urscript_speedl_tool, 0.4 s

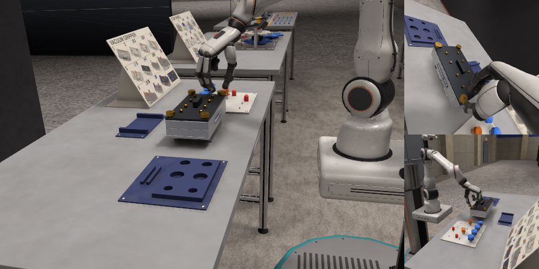R 41 348 1336, -1 100 1, -93 0 -36, 30, tips 22 41 176, 33 92 178, 9 92 177, -14 57 93, -31 56 84. Base. Camera 468, -1 37 93, 100 4 0

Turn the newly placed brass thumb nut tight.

speedl(in_tool([0.018, -0.012, 0.003, 0.00, 0.00, -1.57]), a=5)
rq_move(192)
set_thumb([0.000, -0.003, 0.001])
set_index([0.000, 0.004, 0.001])
set_middle([0.000, 0.000, 0.000])
set_ring([0.000, 0.000, 0.000])
set_little([-0.001, -0.001, 0.002])
set_base([0.000, 0.000, 0.000])
